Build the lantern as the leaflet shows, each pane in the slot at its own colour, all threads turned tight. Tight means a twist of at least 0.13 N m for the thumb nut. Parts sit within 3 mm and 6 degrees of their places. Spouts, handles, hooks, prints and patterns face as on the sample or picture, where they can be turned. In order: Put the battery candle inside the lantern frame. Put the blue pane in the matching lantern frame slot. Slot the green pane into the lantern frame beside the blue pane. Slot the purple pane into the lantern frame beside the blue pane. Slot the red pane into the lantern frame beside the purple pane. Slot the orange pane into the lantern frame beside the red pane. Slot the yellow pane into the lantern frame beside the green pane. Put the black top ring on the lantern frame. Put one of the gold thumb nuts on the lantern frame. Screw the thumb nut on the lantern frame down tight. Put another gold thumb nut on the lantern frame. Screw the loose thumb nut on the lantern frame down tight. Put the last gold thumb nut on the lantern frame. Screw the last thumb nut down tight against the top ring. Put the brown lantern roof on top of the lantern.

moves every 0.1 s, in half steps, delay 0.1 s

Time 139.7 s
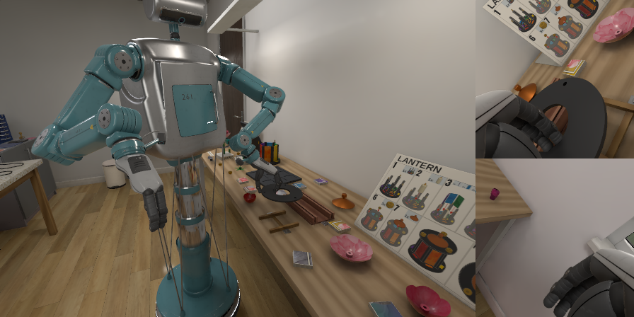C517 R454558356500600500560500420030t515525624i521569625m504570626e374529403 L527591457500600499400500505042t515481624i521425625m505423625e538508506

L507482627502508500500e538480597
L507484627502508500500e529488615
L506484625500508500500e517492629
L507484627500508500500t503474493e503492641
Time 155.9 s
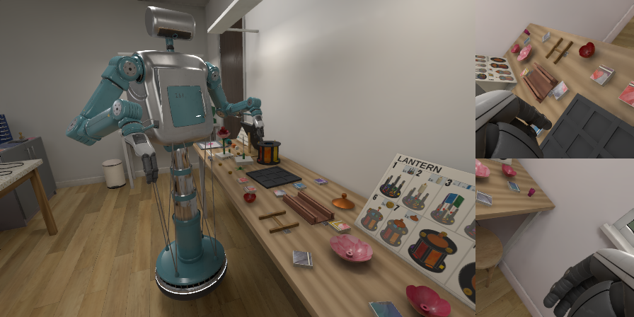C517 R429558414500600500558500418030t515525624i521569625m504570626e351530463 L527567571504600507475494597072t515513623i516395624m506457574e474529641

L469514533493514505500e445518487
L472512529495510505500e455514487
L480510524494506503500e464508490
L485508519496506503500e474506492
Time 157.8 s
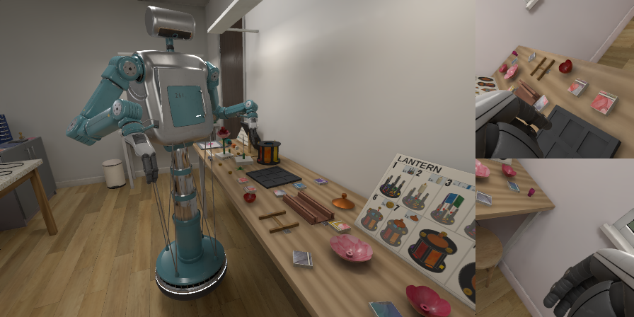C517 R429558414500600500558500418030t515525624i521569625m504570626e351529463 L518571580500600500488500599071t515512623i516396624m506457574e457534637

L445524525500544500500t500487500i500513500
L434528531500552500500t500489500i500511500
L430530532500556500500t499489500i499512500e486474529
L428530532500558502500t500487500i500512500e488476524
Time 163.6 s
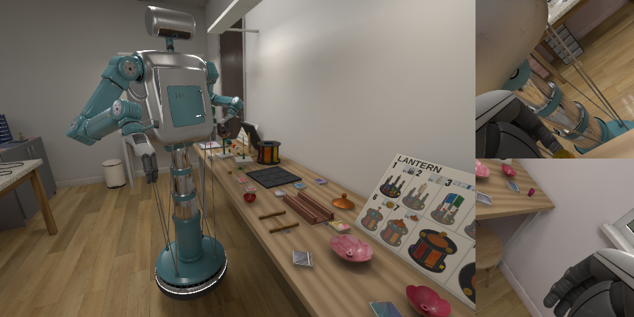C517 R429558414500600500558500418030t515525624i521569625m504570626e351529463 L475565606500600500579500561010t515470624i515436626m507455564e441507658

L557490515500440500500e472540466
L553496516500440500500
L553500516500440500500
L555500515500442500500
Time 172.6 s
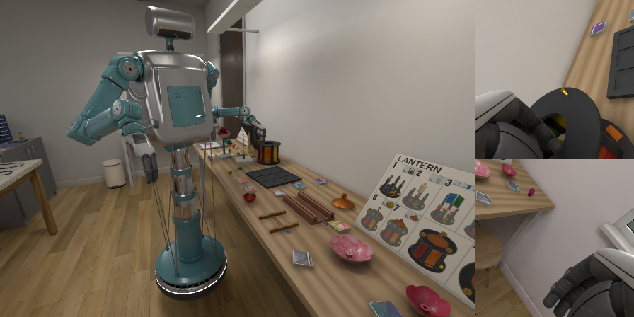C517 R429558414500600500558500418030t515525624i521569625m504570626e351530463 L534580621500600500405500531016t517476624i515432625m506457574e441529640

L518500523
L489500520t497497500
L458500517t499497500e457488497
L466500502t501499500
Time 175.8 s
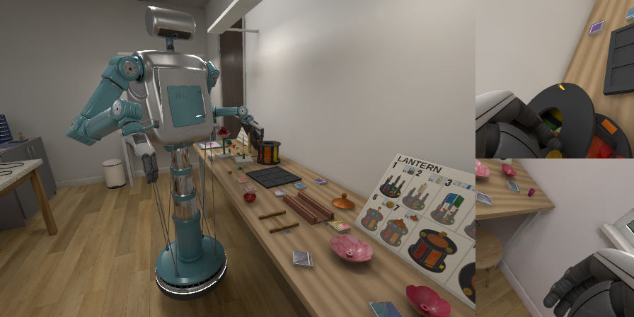C517 R429558414500600500558500418030t515525624i521569625m504570626e351529463 L530581621500600500405500531016t515475624i515430626m506457574e437528639

L541500489
L519500507
L498500523
L497500531t498498500
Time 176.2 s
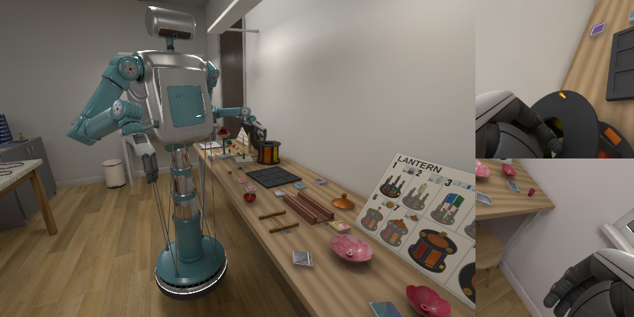C517 R429558414500600500558500418030t515525624i521569625m504570626e351530463 L535581619499600500405499531017t517476624i515432625m506457574e442529640

L507500529
L520500525
L506500521t498497500
L471500519
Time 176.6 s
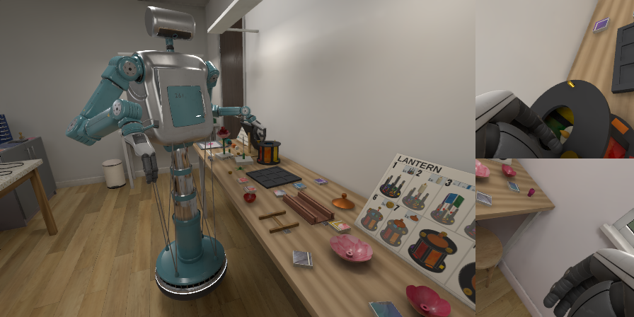C517 R429558414500600500558500418030t515525624i521569625m504570626e351530463 L536581625500600500405500531018t515477625i515432625m506457574e443527643

L457500509
L483498493t501500500
L505500479
L505502469
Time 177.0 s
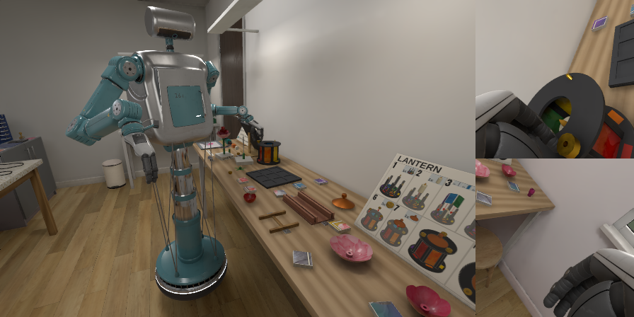C517 R429558414500600500558500418030t515525624i521569625m504570626e351530463 L531581627500600500405500531016t514474624i515430626m506457574e438526643

L491500469
L480500475
L495500481
L531500481
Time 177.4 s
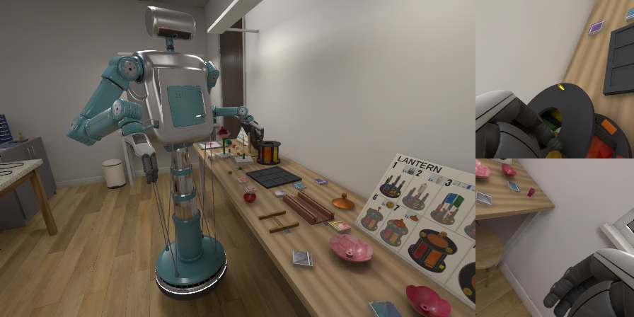C517 R429558414500600500558500418030t515525624i521569625m504570626e351530463 L530581621500600500405500531016t515474624i515431626m506457574e437527641

L543500489
L517500507
L496500523
L495500531
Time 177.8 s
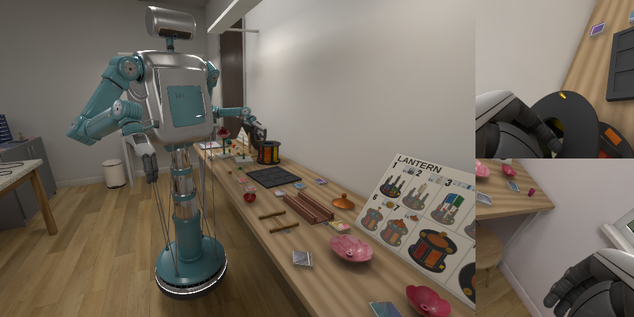C517 R429558414500600500558500418030t515525624i521569625m504570626e351530463 L535581619499600500405499531017t517476625i516432625m506457574e442529640

L509500529t497499500
L520500525
L506500521t497498499
L471500519t499496499
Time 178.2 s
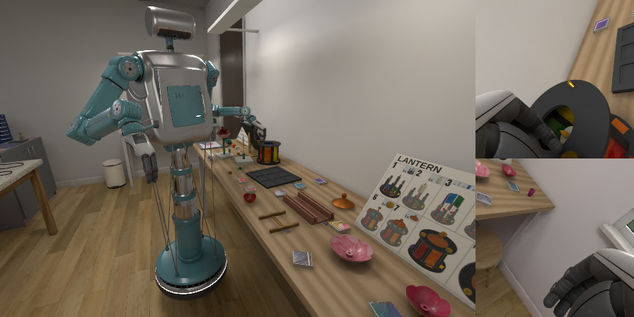C517 R429558414500600500558500418030t515525624i521569625m504570626e351530463 L536581625500600500405500531018t515477625i516432625m506457574e443527643

L457500511t500498499
L483500493t501500500
L504500477
L505502469
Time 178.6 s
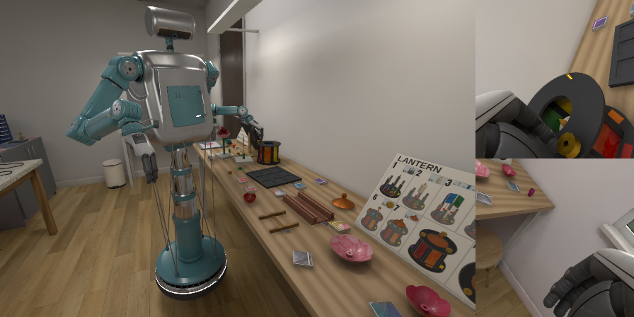C517 R429558414500600500558500418030t515525624i521569625m504570626e351530463 L531581627500600500405500531016t514474624i515430626m506457574e438525643

L491500469
L480500475
L495500481
L531502481
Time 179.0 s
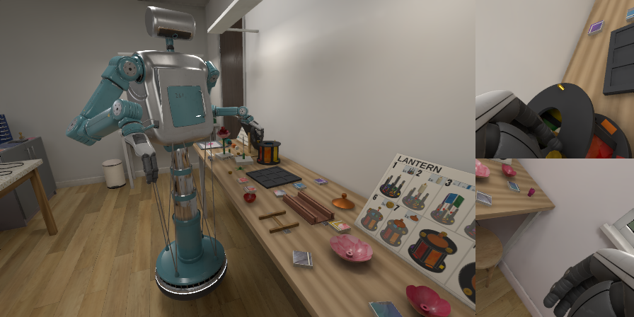C517 R429558414500600500558500418030t515525624i521569625m504570626e351530463 L530581621500600500405500531016t515474624i515431626m506457574e437527641

L543500489
L517500507
L496498523e492494503
L495500531
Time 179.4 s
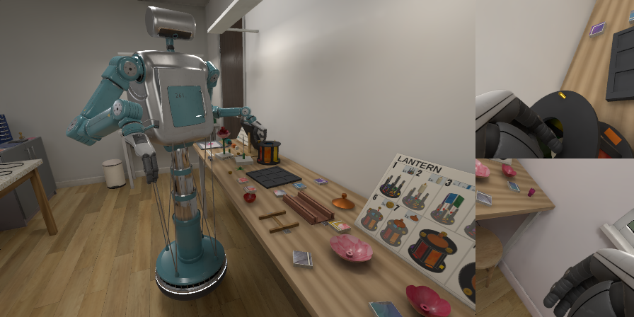C517 R429558414500600500558500418030t515525624i521569625m504570626e351530463 L535581618499600500405499531017t516476625i516432625m506457574e442529640

L509500531
L520500525t498498500
L512500514
L490500500t498497500
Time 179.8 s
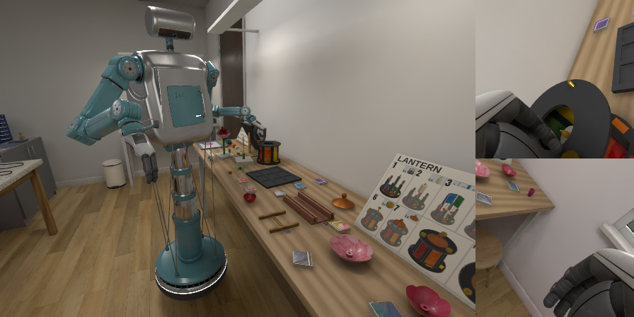C517 R429558414500600500558500418030t515525624i521569625m504570626e351529463 L536581625500600500405500531018t515477625i516432625m506457574e443528642

L479500493t499497499
L485500494t500498500
Lt501500500
Lt501501500
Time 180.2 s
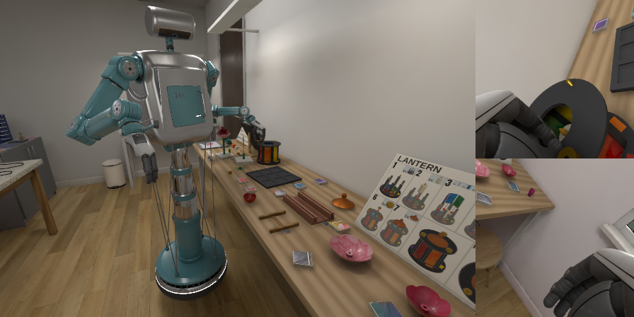C517 R429558414500600500558500418030t515525624i521569625m504570626e351529463 L534581624500600500405500531014t514474624i516432625m506457574e441527642

hold
L498500500
L492500503
L486498502
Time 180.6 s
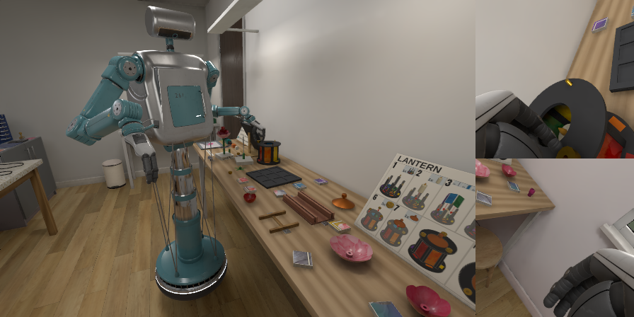C517 R429558414500600500558500418030t515525624i521569625m504570626e351529463 L534581624500600500405500531015t515474624i516432625m506457574e440527642

L489498492
L491500479
L486502474
L484500478
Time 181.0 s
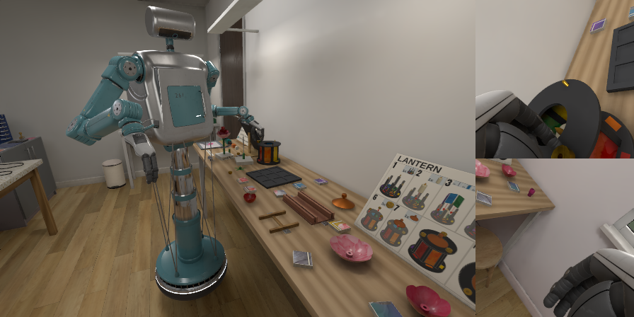C517 R429558414500600500558500418030t515525624i521569625m504570626e351529463 L531581623500600500405500531016t515474624i515430626m506457574e438527641

L513498482
L542500483
L534500496
L507500515
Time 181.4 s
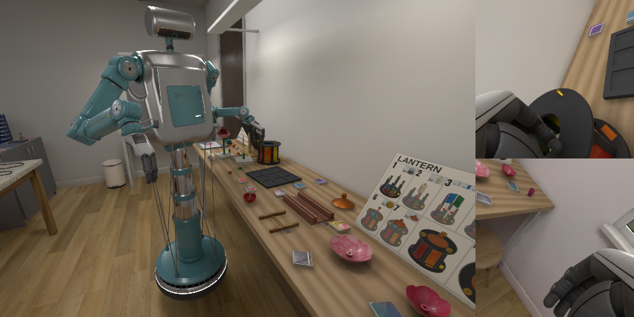C517 R429558414500600500558500418030t515525624i521569625m504570626e351529463 L534581618500600500405500531015t515475624i515432625m506457574e441529639

L494500527
L501500532
L513500528t497498500
L516500524
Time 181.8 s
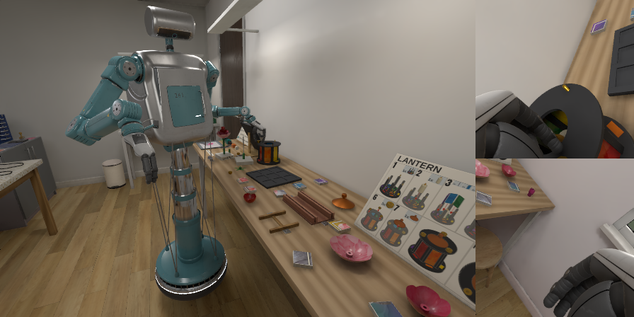C517 R429558414500600500558500418030t515525624i521569625m504570626e351529463 L534581622500600500405500531017t517476625i515432625m506457574e442528641

L487500520
L458500517t499497499
L466500502t500499500
L495500485t501500500
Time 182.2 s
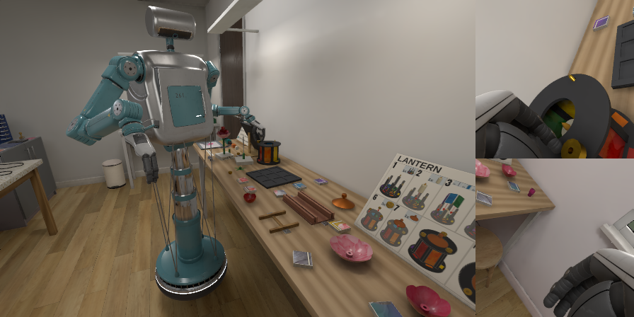C517 R429558414500600500558500418030t515525624i521569625m504570626e351529463 L532581627500600500405500531015t514474624i515432625m506457574e439526643

L505502471t501501500
L499500468
L485500472
L484500478i500503499
